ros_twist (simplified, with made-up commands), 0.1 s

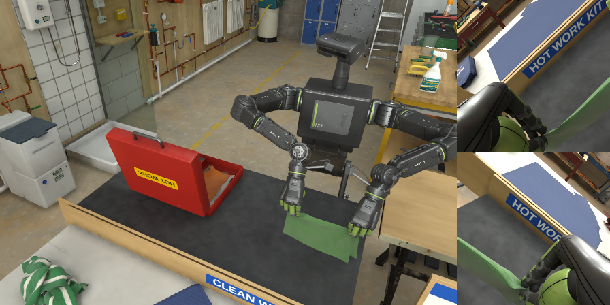R 570 -33 167, 1 6 -100, 100 2 2, 0, tips 16 27 124, 22 41 122, 6 42 123, -10 43 56, -22 42 51. L 590 161 171, 1 -4 -100, -96 27 -2, 0, tips 16 -29 123, 22 -43 123, 6 -43 123, -11 -43 56, -22 -42 51. Base. Camera 1439 61 996, -77 -31 -56, -38 93 1

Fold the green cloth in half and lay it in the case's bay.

right_twist: {linear: {x: -0.126, y: 0.001, z: 0.062}, angular: {x: 0.01, y: -0.03, z: -0.08}}
right_gripper: {position: 0.000}
right_thumb: {thumb_x: 0.000, thumb_y: 0.000, thumb_z: 0.000}
right_index: {index_x: 0.000, index_y: 0.000, index_z: 0.000}
right_middle: {middle_x: 0.000, middle_y: 0.000, middle_z: 0.000}
right_ring: {ring_x: 0.000, ring_y: 0.000, ring_z: 0.000}
right_little: {little_x: 0.000, little_y: 0.000, little_z: 0.000}
left_twist: {linear: {x: -0.110, y: -0.001, z: 0.064}, angular: {x: -0.01, y: 0.02, z: -0.08}}
left_gripper: {position: 0.000}
left_thumb: {thumb_x: 0.000, thumb_y: 0.000, thumb_z: 0.000}
left_index: {index_x: 0.000, index_y: 0.000, index_z: 0.000}
left_middle: {middle_x: 0.000, middle_y: 0.000, middle_z: 0.000}
left_ring: {ring_x: 0.000, ring_y: 0.000, ring_z: 0.000}
left_little: {little_x: 0.000, little_y: 0.000, little_z: 0.000}
cmd_vel: {linear: {x: 0.000, y: 0.000}, angular: {z: 0.00}}
